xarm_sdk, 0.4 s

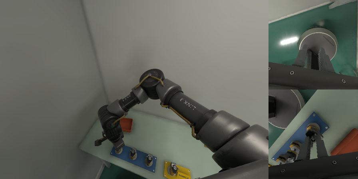R 372 36 96, 0 0 -100, 90 44 0, 16. L 189 260 18, 0 0 -100, 50 -87 0, 30. Base. Camera 132 -17 749, 73 -15 -67, -21 -98 0
right.set_servo_cartesian([372.1, 35.8, 96.1, 180.0, -0.1, 116.4])
right.set_gripper_position(120)
left.set_servo_cartesian([189.2, 260.3, 18.4, -180.0, 0.0, 30.1])
left.set_gripper_position(231)
base.move(0.0, 0.0, 0.0)

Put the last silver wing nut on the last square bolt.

right.set_servo_cartesian([372.1, 35.5, 95.0, 180.2, -0.2, 87.3])
right.set_gripper_position(1)
left.set_servo_cartesian([189.4, 260.1, 18.3, -179.9, 0.0, 30.1])
